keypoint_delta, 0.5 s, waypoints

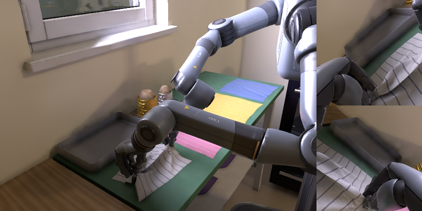R 27 510 767, 2 100 -1, -83 2 56, 0, tips 16 44 124, 24 56 125, 6 56 126, -13 47 121. L -83 505 621, 1 100 1, 77 0 -64, 0, tips 17 -45 122, 24 -58 124, 6 -54 125, -13 -50 121. Base. Camera 1344, -1 43 90, 100 3 0

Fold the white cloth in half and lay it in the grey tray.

R501490500498501501498500501t507541476i498475487m500484492r500500500 L500492500498501501498500501t505467480i498520491m500513494r500500500 B500500500
